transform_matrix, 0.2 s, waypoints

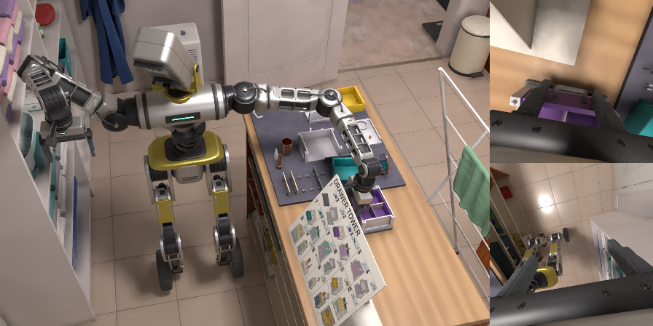R 322 -336 458, 0 0 -100, 0 -100 0, 110. L 383 541 60, -1 -17 -99, -100 -2 1, 66. Base. Camera 1463 -46 1547, -67 13 -73, 19 98 -1
right matrix: 1.000 0.001 0.000 0.322 0.001 -1.000 0.000 -0.336 0.000 0.000 -1.000 0.458; gripper: 0.110
left matrix: 0.026 -1.000 -0.006 0.383 -0.986 -0.025 -0.167 0.541 0.167 0.010 -0.986 0.060; gripper: 0.066
base: 0.000 0.000 0.000

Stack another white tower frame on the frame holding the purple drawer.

right matrix: 1.000 0.001 0.000 0.323 0.001 -1.000 0.000 -0.336 0.000 0.000 -1.000 0.457
left matrix: 0.033 -0.999 0.002 0.377 -0.984 -0.033 -0.177 0.540 0.177 0.004 -0.984 0.114; gripper: 0.026
